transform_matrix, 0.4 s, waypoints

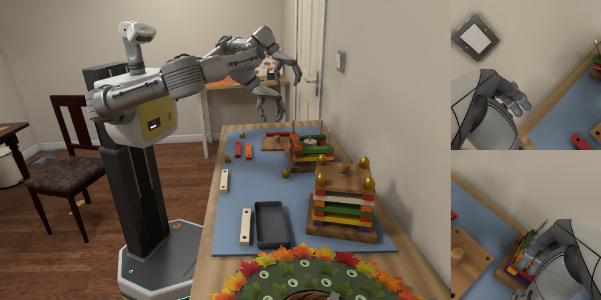R 563 157 178, 1 0 -100, 88 47 1, 29, tips 15 28 134, 25 73 136, 6 73 136, -12 74 132. L 545 425 260, 0 0 -100, -98 -17 0, 60, tips 12 -13 134, 25 -89 136, 7 -89 136, -11 -89 132. Base. Camera 954 -881 558, -46 78 -42, 88 47 -8
right matrix: -0.467 0.884 0.005 0.563 0.884 0.467 0.003 0.157 0.000 0.006 -1.000 0.178; gripper: 0.029; thumb: 0.015 0.028 0.134; index: 0.025 0.073 0.136; middle: 0.006 0.073 0.136; ring: -0.012 0.074 0.132
left matrix: 0.174 -0.985 0.000 0.545 -0.985 -0.174 0.003 0.425 -0.003 -0.001 -1.000 0.260; gripper: 0.060; thumb: 0.012 -0.013 0.134; index: 0.025 -0.089 0.136; middle: 0.007 -0.089 0.136; ring: -0.011 -0.089 0.132
base: 0.000 0.000 0.000

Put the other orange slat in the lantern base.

right matrix: -0.434 0.901 0.000 0.457 0.901 0.434 -0.002 0.168 -0.002 -0.001 -1.000 0.062; gripper: 0.030; thumb: 0.015 0.028 0.135
left gripper: 0.061; thumb: 0.013 -0.013 0.134; middle: 0.007 -0.088 0.136
